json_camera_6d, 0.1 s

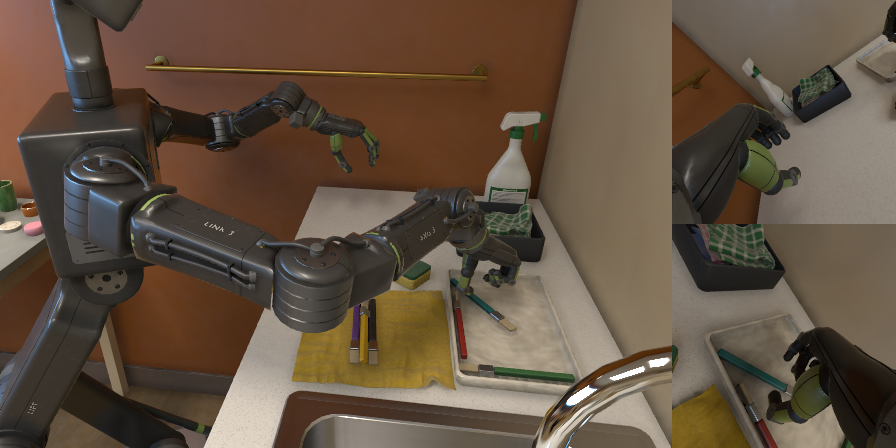R 270 119 919, 2 88 47, 91 -21 35, 30, tips 18 17 115, 16 80 119, 5 44 88, -10 41 66, -21 39 60. L 56 -141 1179, 34 83 43, -94 30 17, 41, tips 15 -19 124, 21 -75 125, 4 -75 125, -13 -76 122, -28 -77 109. Base. Camera 1483, 0 -89 -46
{"right": {"position": [0.270, 0.119, 0.919], "rotation": [-0.413, -0.422, 0.807, 0.910, -0.214, 0.354], "gripper": 0.030, "thumb": [0.018, 0.017, 0.115], "index": [0.016, 0.080, 0.119], "middle": [0.005, 0.044, 0.088], "ring": [-0.010, 0.041, 0.066], "little": [-0.021, 0.039, 0.060]}, "left": {"position": [0.056, -0.141, 1.179], "rotation": [-0.010, 0.467, -0.884, -0.939, 0.300, 0.170], "gripper": 0.041, "thumb": [0.015, -0.019, 0.124], "index": [0.021, -0.075, 0.125], "middle": [0.004, -0.075, 0.125], "ring": [-0.013, -0.076, 0.122], "little": [-0.028, -0.077, 0.109]}, "base": [0.000, 0.000, 0.000]}

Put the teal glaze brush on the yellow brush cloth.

{"right": {"position": [0.270, 0.119, 0.919], "rotation": [-0.413, -0.422, 0.807, 0.910, -0.214, 0.354], "gripper": 0.091, "thumb": [0.017, -0.010, 0.124], "index": [0.021, 0.104, 0.125], "middle": [0.006, 0.094, 0.125], "ring": [-0.010, 0.041, 0.066], "little": [-0.021, 0.039, 0.060]}, "left": {"position": [0.056, -0.141, 1.179], "rotation": [-0.010, 0.467, -0.884, -0.938, 0.302, 0.170], "gripper": 0.041, "thumb": [0.015, -0.019, 0.124], "index": [0.021, -0.075, 0.125], "middle": [0.004, -0.075, 0.125], "ring": [-0.013, -0.076, 0.122], "little": [-0.028, -0.077, 0.109]}, "base": [0.000, 0.000, 0.000]}
